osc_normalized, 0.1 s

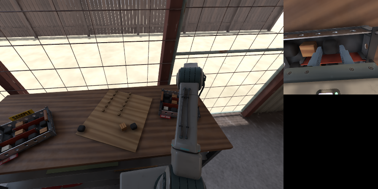R 645 -283 919, 0 0 -100, -34 -94 0, 45. Base. Camera 7 139 1565, 73 -10 -68, -13 -99 0

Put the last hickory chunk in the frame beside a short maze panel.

[-0.011, 0.028, 0.099, 0.000, 0.000, 0.000, 0.18, 0.000, 0.000, 0.000]
